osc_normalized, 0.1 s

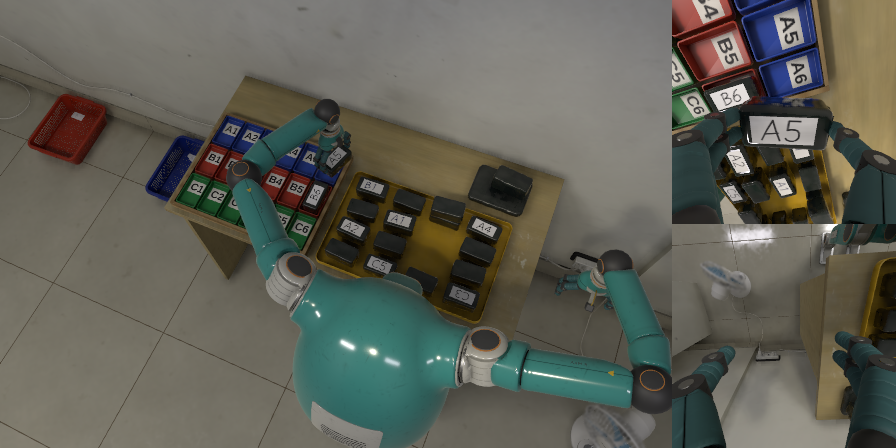R 349 -444 212, 0 -1 -100, 1 100 -1, 110, tips 0 -64 146, 12 63 146, -12 63 146. L 529 360 166, 0 -2 -100, 94 -34 1, 94, tips 0 57 146, 12 -54 147, -12 -54 147. Base. Camera -323 -130 1753, 36 22 -90, 40 -91 -6

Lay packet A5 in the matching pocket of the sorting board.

[0.000, 0.000, 0.000, 0.000, 0.000, 0.000, -0.76, 0.000, 0.000, 0.000, 0.000, 0.000, 0.000, 0.000, 0.000, 0.000, 0.032, 0.170, -0.019, -0.004, -0.002, 0.132, -0.25, 0.000, 0.000, 0.000, 0.000, 0.000, 0.000, 0.000, 0.000, 0.000, 0.000, 0.000, 0.000]
